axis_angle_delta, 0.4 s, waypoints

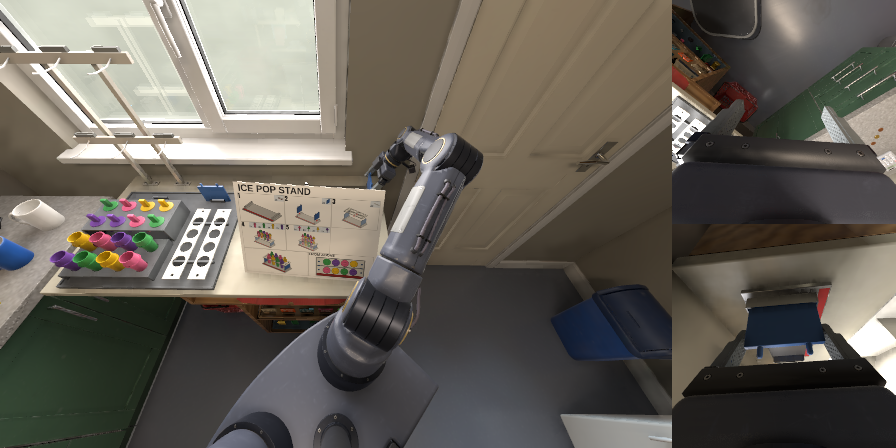R 406 -618 76, 36 36 -86, -70 71 0, 99. L 343 463 322, 0 0 -100, 0 100 0, 110. Base. Head -45 53. Camera 25 -54 687, 43 -43 -80, -70 -71 0

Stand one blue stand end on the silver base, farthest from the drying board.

right position: 0.0 0.1 0.0; rotation: 0.68 0.73 0.07 0.2; gripper: 11.0
left position: 0.0 0.0 0.0; rotation: -0.57 -0.82 0.06 0.1
base: 0.0 0.0 0.0
head: 0.1 0.0
